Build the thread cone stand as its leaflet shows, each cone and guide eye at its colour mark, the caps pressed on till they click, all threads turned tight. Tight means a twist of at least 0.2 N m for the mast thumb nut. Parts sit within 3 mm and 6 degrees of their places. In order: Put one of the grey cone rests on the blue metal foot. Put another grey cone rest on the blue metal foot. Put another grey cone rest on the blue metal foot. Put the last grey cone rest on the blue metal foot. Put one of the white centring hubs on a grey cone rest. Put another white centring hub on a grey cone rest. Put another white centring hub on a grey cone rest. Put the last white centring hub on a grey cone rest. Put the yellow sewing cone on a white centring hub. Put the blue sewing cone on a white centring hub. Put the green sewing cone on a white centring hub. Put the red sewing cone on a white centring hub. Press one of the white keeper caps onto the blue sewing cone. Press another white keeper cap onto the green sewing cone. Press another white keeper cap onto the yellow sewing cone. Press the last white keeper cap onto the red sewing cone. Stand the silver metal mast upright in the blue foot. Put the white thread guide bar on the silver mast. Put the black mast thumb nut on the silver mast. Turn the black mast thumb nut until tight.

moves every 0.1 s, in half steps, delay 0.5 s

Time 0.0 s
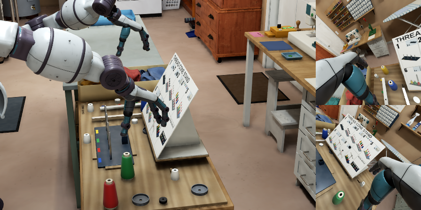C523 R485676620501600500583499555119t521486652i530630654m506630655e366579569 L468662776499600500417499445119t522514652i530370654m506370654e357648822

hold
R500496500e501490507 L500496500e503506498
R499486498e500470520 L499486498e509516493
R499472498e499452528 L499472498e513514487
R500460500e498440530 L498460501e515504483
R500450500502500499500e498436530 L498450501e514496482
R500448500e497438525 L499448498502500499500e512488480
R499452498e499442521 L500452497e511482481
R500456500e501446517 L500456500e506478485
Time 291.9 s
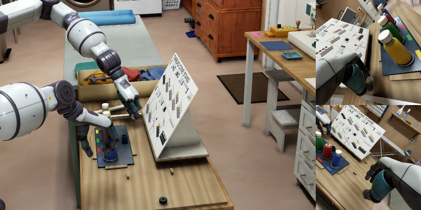C523 R448691605500600500593500537033t521531653i533584654m509585654e357624501 L467721737520597516438500578010t521463653i524420655m509445578e368618820

L473442410502474499500t501486496i502514496e557474453
L467452406501474502500t501485496e567478440
L469450405500474500500e568472434
L468460403501474502500i502515496e573476425
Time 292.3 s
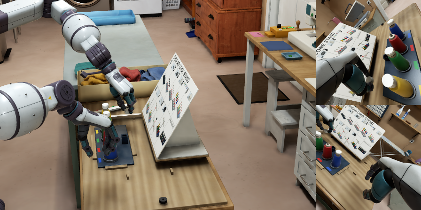C523 R448691605500600500593500537033t521531653i533584654m509585654e357623501 L461708720516597518424500565010t521463653i523421655m509445579e372616818

L468464401503474500500e578472411
L468480411503478500500e573486408
L475494426502482499500e558490422
L480516452503486500500
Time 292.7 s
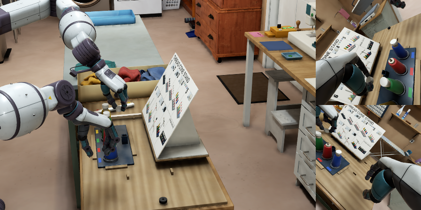C523 R448691605500600500593500537033t521531653i533584654m509585654e357624501 L455696701512597521413500549009t521462653i523421655m509445578e383612808

L492520476503492500500
L497522492501496502500
Lt502490498i502510497
Lt502494499i501507498
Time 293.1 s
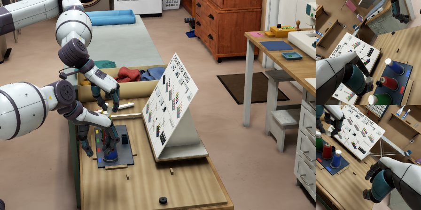C523 R448691605500600500593500537033t521531653i533584654m509585654e357623501 L448690682508597524406500533009t521462653i523421655m509445578e398608791

L500500500m500500501
hold
hold
hold
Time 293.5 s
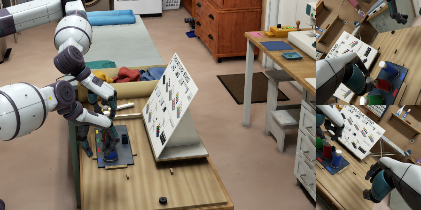C523 R448691605500600500593500537033t521531653i533584654m509585654e357624501 L446693677506597525404499527009t521462653i523421655m509445578e405610783

hold
L501502502t500491498i501508498
L502508503t500490498i501509498
L504516505
L502522503
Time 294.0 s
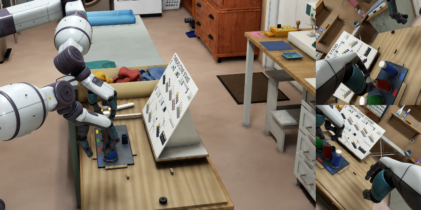C523 R448691605500600500593500537033t521531653i533584654m509585654e357624501 L446693677506596525404499528010t522463653i523421655m509445579e405610782

L500522500
L499518498
L500514500
L500512500
L500512500
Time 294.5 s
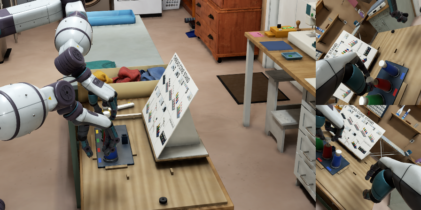C523 R448691605500600500593500537033t521531653i533584654m509585654e357624501 L447695678506596525404499528010t522463653i523420655m509445579e405611783

L500514500t501490497i502510497m500500499
L500514500t502488497i502512497
Lt502487496i502514496
L501506502t502489497i502511497
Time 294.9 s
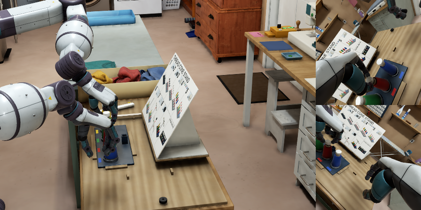C523 R448691605500600500593500537033t521531653i533584654m509585654e357624501 L447699678506596525404499528010t521462654i523420655m509445579e405614783

L501510502t502487496i502513496
Lt502485496i502514496
L500510500500500500500t502483495i502516495
Lt503481495i503517495
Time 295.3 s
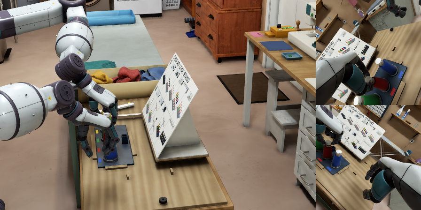C523 R448691605500600500593500537033t521531653i533584654m509585654e357624501 L447701678507597525404499528008t521461653i524422655m509445578e405615782

hold
hold
L502502499t502490498i501509498
Lt499500500i499500500
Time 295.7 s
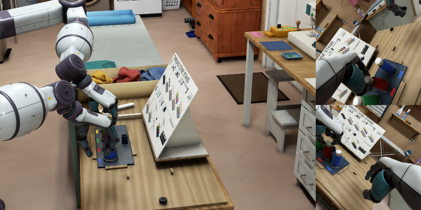C523 R448691605500600500593500537033t521531653i533584654m509585654e357624501 L447701678507597525404499528008t521462653i524422654m509445578e405616782

Lt500501500
L500502500i500499500
Lt500500499i500499500
Li500499500
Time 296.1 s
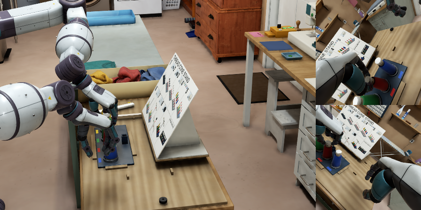C523 R448691605500600500593500537033t521531653i533584654m509585654e357624501 L447701678507597525404500528008t521462653i524422654m509445578e405616782

Lt500505500i499495500m500500501
Lt501507500i499492500m500501507
Li499494500m500501510
Lt501503500m500501511
Lm500500503
Lm500500503
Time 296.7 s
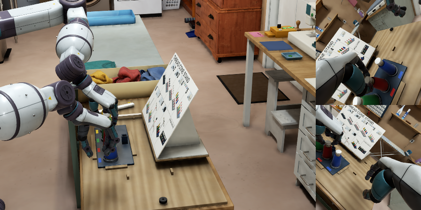C523 R448691605500600500593500537033t521531653i533584654m509585654e357624501 L447702678507597525404499528012t520465653i523420655m509445578e406616782

L500494500m500500503
L500480503m500500503
L500472503m500500503
L500470500m500499502
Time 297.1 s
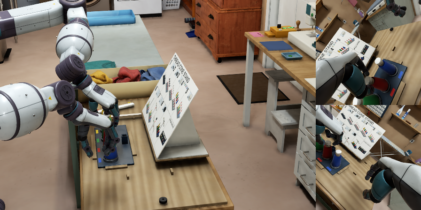C523 R448691605500600500593500537033t521531653i533584654m509585654e357624501 L447702678507597525404499528021t521471653i522413655m509446587e406616782

hold
L500508500
L500522500e503508498
hold
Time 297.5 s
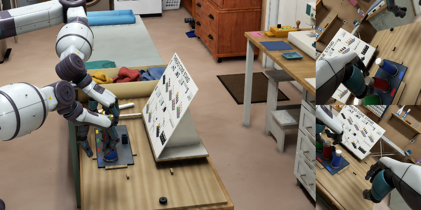C523 R448691605500600500593500537033t521531653i533584654m509585654e357624501 L447700678507596525404500528021t521471653i522413655m509446591e405615783

hold
hold
hold
Lt500501501i500498501m500500501
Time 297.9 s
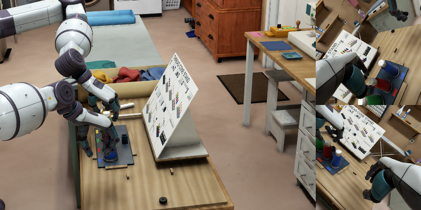C523 R448691605500600500593500537033t521531653i533584654m509585654e357624501 L447697678507597525404500528021t521471653i522413655m509446593e405614783

Lt500510502i500489502m499500513
Lt500525502i505472502m497482541
Lt501532500i510463499m498450556
Lt501532497i507470497m500436547
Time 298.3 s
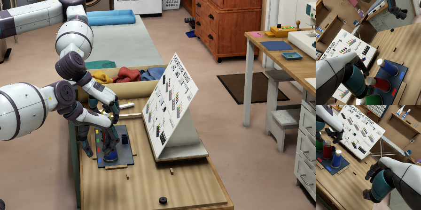C523 R448691605500600500593500537033t521531653i533584654m509585654e357624501 L447699678507596525404499528021t521471653i522413655m509445593e405614783

Lt500522496i507483496m503442521
Lm503467503
Lm502484499
Lt500501500
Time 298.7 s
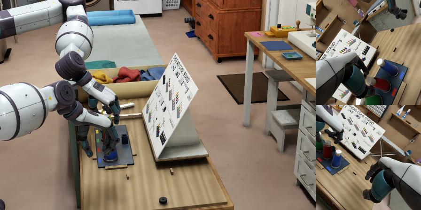C523 R448691605500600500593500537033t521531653i533584654m509585654e357624501 L447699678507597525404499528037t521480655i523401657m508445609e405614783

Li501496499
L496502511t500491502i501500500m500504500
L486504534t500488502i501504500m500508500
L478508563t500489501i500509500m500511500e460500556
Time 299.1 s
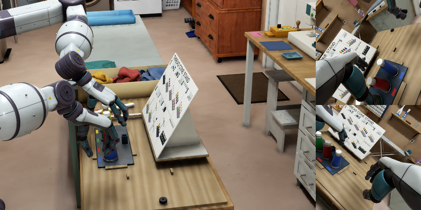C523 R448691605500600500593500537033t521531653i533584654m509585654e357624501 L447699678507597525404499528118t521513652i532373655m509376655e405614783

L477510591t500491500i500510500m500512500e439502581
L484512606t500491499i500510499m500511500e425504592
L491514611t500490500i500510500m500511500e416504594
L500516604500504503500t500489500i500511500m500511500e416504584
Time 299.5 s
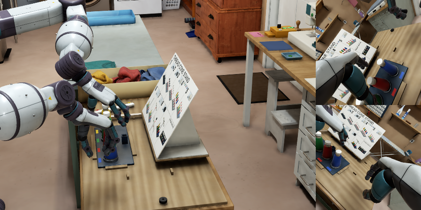C523 R448691605500600500593500537033t521531653i533584654m509585654e357624501 L447699678507596525404499528119t521512652i534372654m509370654e405614784

L508512585498516507500t500489500i500511500m500511500e415500576
L511510570494528512500t500489500i500511500m500511500e418498564
L512510561494534515500t500490500i500511500m500511500e428496551
L514510557491536515500t500491500i500511500m500512500e435490543
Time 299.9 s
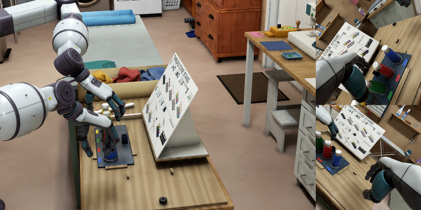C523 R448691605500600500593500537033t521531653i533584654m509585654e357623501 L443701696507597525404500528093t521498653i534385655m509384654e393615799

L517512555491536515500t500491500i500511500m500512500
L519510554490536513500t500491500i500511500m500512500
L521512552490536513500t500491500i500505500m500505500
L522512554490536510500t500492500i500505500m500505500
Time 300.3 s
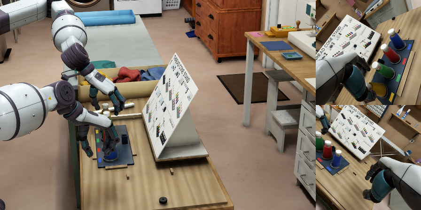C523 R448691605500600500593500537033t521531653i533584654m509585654e357624501 L443704714505597523408496538067t521485653i534398655m509398654e375615815

L523514553490536510500t500497500i500503500
L525516552489536511500t500501500i500501500m500501500
L527518550489536511500t500495499i500504499m500504499
L527520550489536509500t500498500i500501500m500501500
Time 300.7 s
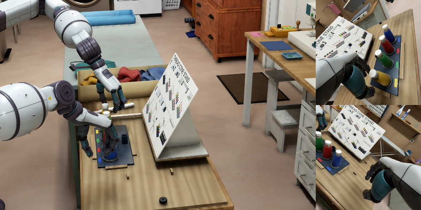C523 R448691605500600500593500537033t521531653i533584654m509585654e357623501 L446706726500599517422490562042t521474653i534412655m509412655e364613823

L527522547489536509500t500495499i500503499m500503499
L526526543489536509500t500501500i500499500m500499500
L527530537489536509500t500501500e534536481
L522534531489532506500e537532479
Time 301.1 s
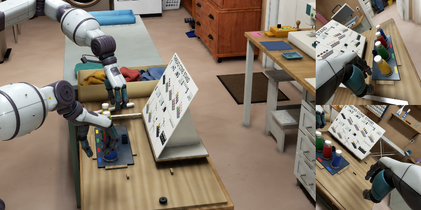C523 R448691605500600500593500537033t521531653i533584654m509585654e357623501 L451709736496599510442490581031t521468653i534417655m509417655e360616825

L515532519492524503500
L506526508497514502500
L501514502
hold
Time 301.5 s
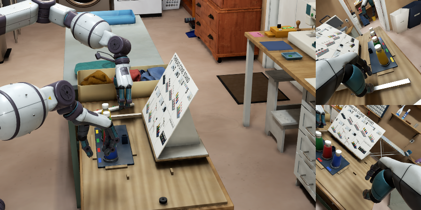C523 R448691605500600500593500537033t521531653i533584654m509585654e357623501 L456713746491600502466495594025t522465653i534419654m509419654e363625824

hold
L500500500500500500500
hold
hold
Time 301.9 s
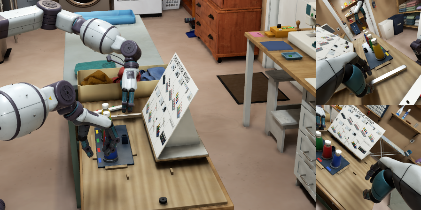C523 R448691605500600500593500537033t521531653i533584654m509585654e357624501 L459720750488599498484501599028t521466653i534418654m509418654e368631821

L500510497
L499520493
L498530494
L500534497502502499500
L500530500
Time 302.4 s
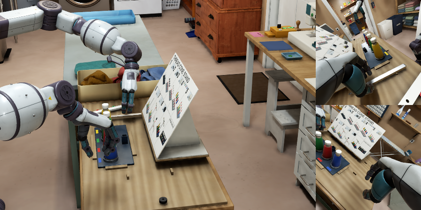C523 R448691605500600500593500537033t521531653i533584654m509585654e357624501 L459720750488599498484500599028t521466653i534418654m509418654e369632820

L500520500500500500500
hold
hold
Lt500499500m500501500
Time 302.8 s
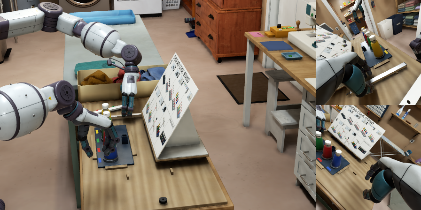C523 R448691605500600500593500537033t521531653i533584654m509585654e357624501 L459725749488599498484500599028t521466653i534418654m509418654e369634820

Lt500496500i500504500m500504500
hold
Lt500496500m500504500
Lt500496500i500504500m500504500
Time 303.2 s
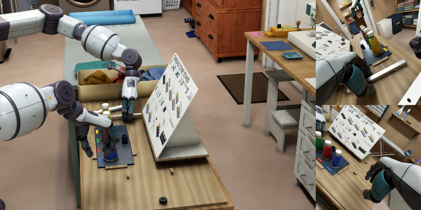C523 R448691605500600500593500537033t521531653i533584654m509585654e357624501 L459728749488599498485500599028t521466653i534418654m509418654e370636819

Lm500504500
Lt500497500i500504500m500504500
Lt500497500i500504500m500504500
Lt500496500i500504500m500504500
Lt500499500i500504500m500499500
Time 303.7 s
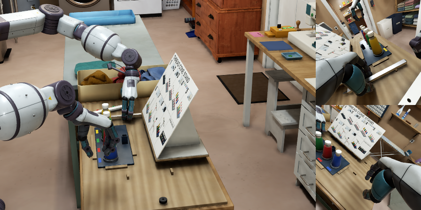C523 R448691605500600500593500537033t521531653i533584654m509585654e357624501 L459728749488599498485500599021t522462653i534421654m509422654e370636819

Lt500495499i499502500m499502499
L500502500t501483494i498507497m499508496
Lt503472489i497512495m499514494
Lt504469487i498514494m499515493
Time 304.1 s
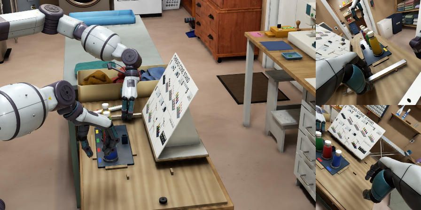C523 R448691605500600500593500537033t521531653i533584654m509585654e357624501 L459728749488599498485500599013t522459653i534425654m509426654e370636819

Li498515494m499515493
Lt503471488
hold
hold
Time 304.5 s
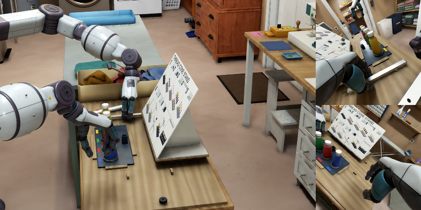C523 R448691605500600500593500537033t521531653i533584654m509585654e357624501 L459728749488599498485500599009t522457653i533427654m509427654e370636819

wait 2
L500492500e500490500
L500482500e497484502
L499464498501500494500e487478510
L496454498503500488500e474476518
L494446499504500476500e461472525
L493448498505500468500e446474532
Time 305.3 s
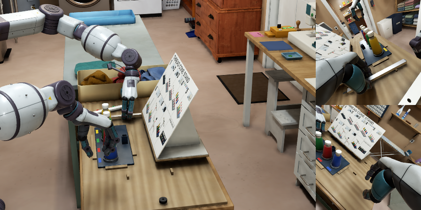C523 R448691605500600500593500537033t521531653i533584654m509585654e357624501 L459728749488599498485500599008t522456652i534428654m510428654e370636819

L492454496504500464500e442478533
L492452493504500464500
L493454491504500464500
L493454488506500462500
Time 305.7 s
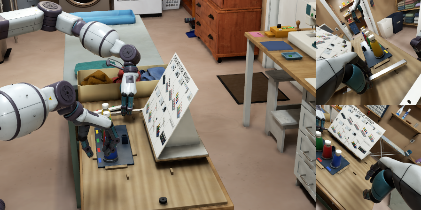C523 R448691605500600500593500537033t521531653i533584654m509585654e357624501 L459722749493600499485500599008t522456652i534428654m510428654e368632821

L493456488506500462500
L492456486504502464500e455484517
L492458483504502464500
L492460481506500462500
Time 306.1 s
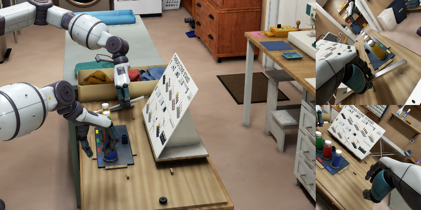C523 R448691605500600500593500537033t521531653i533584654m509585654e357624501 L459712748518598503484499599008t522456652i534428654m510428654e356627827

L493460478506500462500
L493464475504500464500
L495466474504502464500
L493468472506502462500
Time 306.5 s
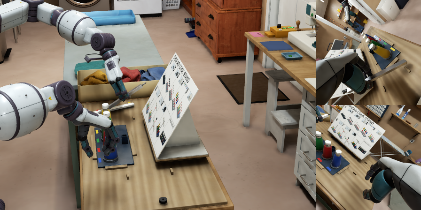C523 R448691605500600500593500537033t521531653i533584654m509585654e357624501 L458703746544590507484499599008t522456652i534428654m510428654e346624832

L494470469506500462500
L495472468506500462500
L497474467506500459500
L497474464506500459500
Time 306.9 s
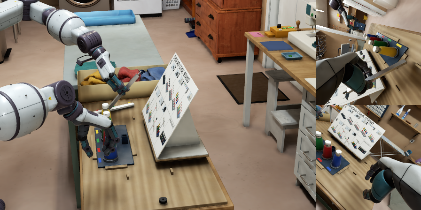C523 R448691605500600500593500537033t521531653i533584654m509585654e357624501 L458693742566574511484500599008t522456652i534428654m510428654e338624834

L497478464506500462500
L499478460506502462500
L500478454506500462500e513562485
L500476444506500465500e527560479
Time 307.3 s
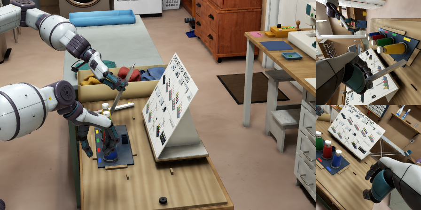C523 R448691605500600500593500537033t521531653i533584654m509585654e357624501 L458686735583554514484500599008t522456652i534428654m510428654e335633835

L501474423503500478500e556548471
L501476403e584536462
L503480391e601532451
L502498392e599536445
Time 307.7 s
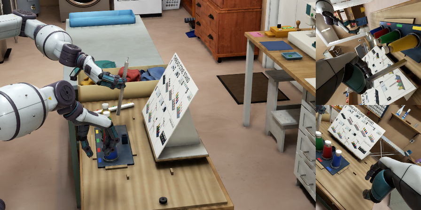C523 R448691605500600500593500537033t521531653i533584654m509585654e357624501 L458680728595528515484500599008t522456652i534428654m510428654e334646834

L501520408
L502530428
L500538457
L498534481
